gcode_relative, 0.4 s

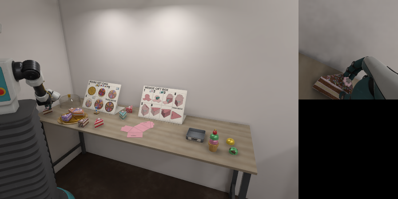R 644 -143 53, 26 16 -95, 82 49 31, 33, tips 15 24 124, 24 71 126, 6 72 125, -10 40 63, -21 39 56. Base. Camera -1313 -419 789, 86 -36 -36, -39 -92 -1

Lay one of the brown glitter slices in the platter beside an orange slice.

G91 G1 X-1.1 Y-3.0 Z21.5 A0.0 B0.0 C-0.8 S18.2
M100 (thumb) -0.3 1.4 0.1
M100 (index) 0.1 -1.0 -0.5
M100 (middle) 0.1 -1.1 -0.3
M100 (ring) 0.1 -0.1 -2.6
M100 (little) 0.0 1.1 -2.7
